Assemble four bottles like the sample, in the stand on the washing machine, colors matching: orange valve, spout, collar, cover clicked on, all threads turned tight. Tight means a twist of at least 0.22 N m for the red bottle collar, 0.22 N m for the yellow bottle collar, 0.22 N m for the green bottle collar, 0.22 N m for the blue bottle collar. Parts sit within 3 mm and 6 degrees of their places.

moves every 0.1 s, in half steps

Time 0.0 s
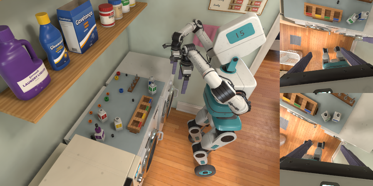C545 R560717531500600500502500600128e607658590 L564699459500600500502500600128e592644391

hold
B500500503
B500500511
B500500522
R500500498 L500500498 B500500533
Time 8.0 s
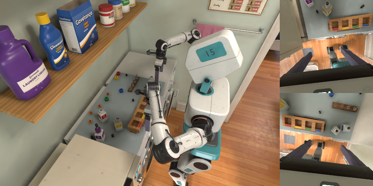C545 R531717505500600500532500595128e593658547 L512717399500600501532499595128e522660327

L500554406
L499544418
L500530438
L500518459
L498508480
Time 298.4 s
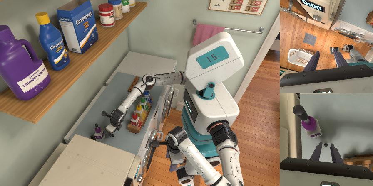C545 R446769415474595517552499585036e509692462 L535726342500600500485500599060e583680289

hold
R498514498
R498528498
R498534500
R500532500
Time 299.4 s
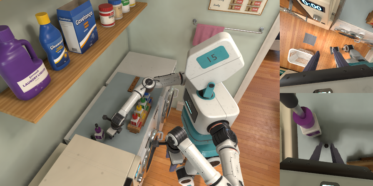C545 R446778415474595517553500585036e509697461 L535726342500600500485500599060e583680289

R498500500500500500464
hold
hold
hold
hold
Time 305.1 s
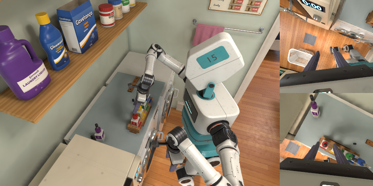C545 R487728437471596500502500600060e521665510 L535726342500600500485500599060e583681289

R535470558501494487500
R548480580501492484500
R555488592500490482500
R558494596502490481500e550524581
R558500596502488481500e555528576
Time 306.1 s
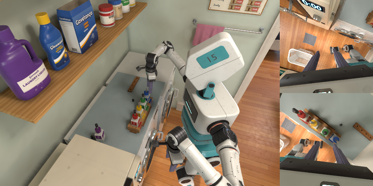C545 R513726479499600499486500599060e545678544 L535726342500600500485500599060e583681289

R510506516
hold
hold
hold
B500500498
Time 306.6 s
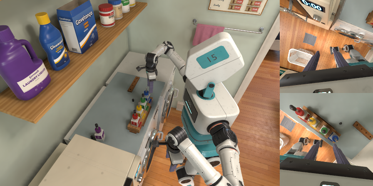C545 R514726481500600500485500599060e546679545 L535726342500600500485500599060e583681289

B500500491
B500500481
B500500471
L499500502 B500500463
R501500502 B500500454
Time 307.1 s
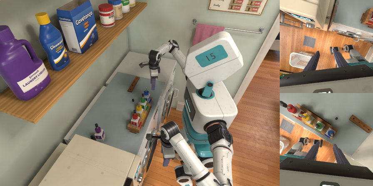C545 R520726490500600500495500600060e556679550 L527726350500600500496500600060e571680291

B500500446
B500500440
B500500434
B500500429
B500500426
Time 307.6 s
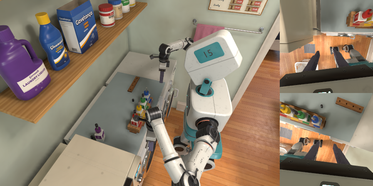C545 R540726509500600500521500598060e588679558 L511726372500600500521500598060e540680303

B500500424
B500500422
B500500421
R501500502 B500500423
B500500426
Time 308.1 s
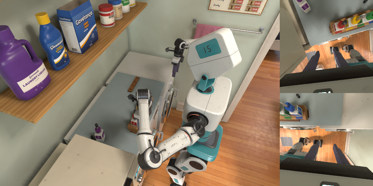C545 R568726525500600500549500587060e630679557 L500726403500600500549500587060e507680328

L500500500 B500500429
B500500434
B500500440
R498500499 B500500447
B500500454
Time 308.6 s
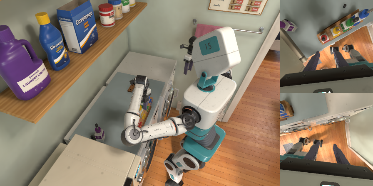C545 R593726531500600500568500573060e662679547 L498726428500600500568500573060e487680355

B500500462
B500500471
B500500481
R498500499 L499500497 B500500491
hold
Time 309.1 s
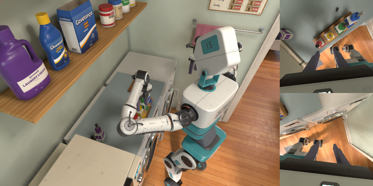C545 R602726531500600500574500568060e673679541 L499726437500600500574500567060e481680367

hold
hold
R500500500
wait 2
E503500
E519500
E548500
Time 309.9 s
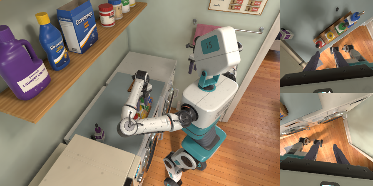C545 R602726531500600500574500568060e673679541 L499726437500600500574500568060e481681367

E581500
E610500
E628500
E632500
E622500
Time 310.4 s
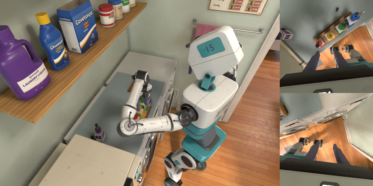C545 R602726531500600500574500568060e673679541 L499726437500600500574500568060e481681367

E598500
E564500
hold
hold
hold
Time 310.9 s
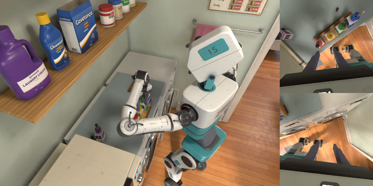C545 R602726531500600500574500568060e673679541 L499726437500600500574500568060e481681367

hold
hold
hold
L494488520500500500476
L487478542
L480474571500502500500
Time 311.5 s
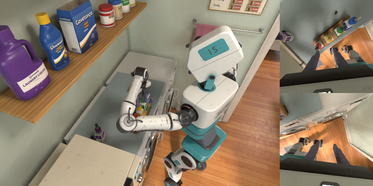C545 R602726531500600500574500568060e673679541 L497723443500600500574500567060e480678371

L471476593
L467492603e497470589
L468510604500502502500
L469528602502502501500
L470546598502502500500
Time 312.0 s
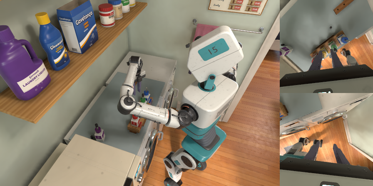C545 R602726531500600500574500568060e673679541 L490724468500600499575500566036e479673396

L472562589
L476574580502502501500
L478586571
L480592562
L483598556e506540550
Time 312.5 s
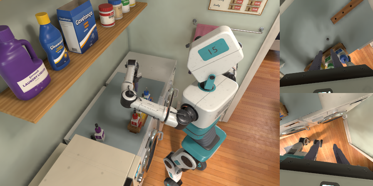C545 R602726531500600500574500568060e673679541 L483747491501600499576500565036e480682415

L485600547e506542544
L487592538502502501500e506540535
L489582529
L493560520
L497538511
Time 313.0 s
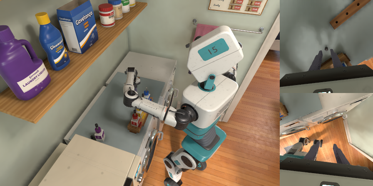C545 R602726531500600500574500568060e673679541 L480768500501600500576500565036e483692425

L499518504
hold
L500500500
hold
L500502500
L498514500
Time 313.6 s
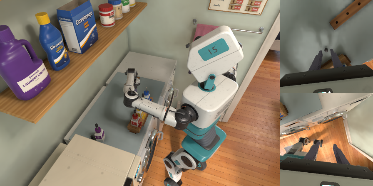C545 R602726531500600500574500568060e673679541 L480770500500600500576500565036e483693426

L498528500
L500532500
L500532500
L500526500
L500518500
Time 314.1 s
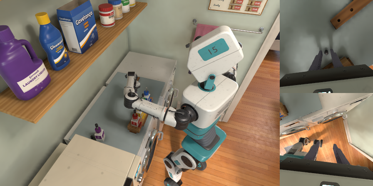C545 R602726531500600500574500568060e673679541 L480778500500600500576500565036e483697426

hold
L500502500
L500500500500500500464
hold
hold
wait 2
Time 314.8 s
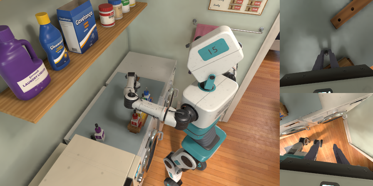C545 R602726531500600500574500568060e673679541 L480779500500600500576500565017e483698426

hold
hold
hold
L500478500
L502450500
L504422499500502500500
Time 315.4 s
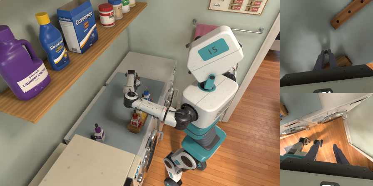C545 R602726531500600500574500568060e673679541 L480772500500600500576500565017e483695426

L510404498500504500500
L518394496500506500500
L523394492498508500500
L533396490498510499500e510448498
L543400490500514498500e511446495
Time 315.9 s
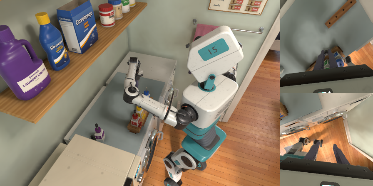C545 R602726531500600500574500568060e673679541 L486742498500600500581500558017e484682423

L556408486500518500500
L566420482498520500500
L570440481498522500500
L568462482500522498500
L552486485500518498500
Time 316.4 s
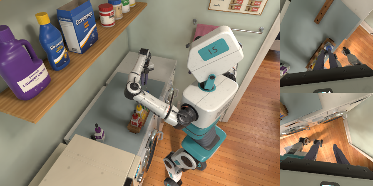C545 R602726531500600500574500568060e673679541 L504725494500600501591500541017e486672422

L533504490500512498500
L516508496
hold
L502500500
hold
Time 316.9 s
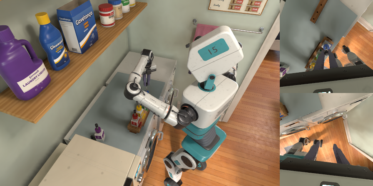C545 R602726531500600500574500568060e673679541 L508726493500600500593500538017e486672422

L500502500
L498514500
L500528500
L500534502
L500532500
